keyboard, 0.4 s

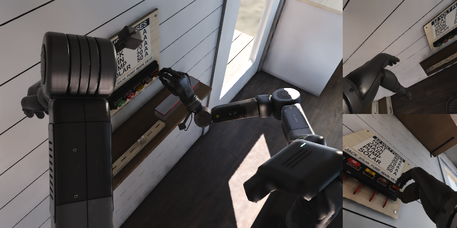R -29 729 780, -78 -2 62, 2 -100 -1, 9, tips 15 35 123, 24 59 125, 6 60 125, -10 43 56, -22 42 51. L -173 401 309, 0 100 0, 79 0 -61, 96, tips 15 12 123, 21 -106 124, 4 -106 125, -13 -107 122, -28 -104 102. Base. Camera 906, 1 77 63, 100 -1 0

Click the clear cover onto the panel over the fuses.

R> d22 f12 s3 k10 l12 z49 thumb 0 -22 1 index -1 22 1 middle 0 21 1 ring 0 -2 6 little 1 -1 5
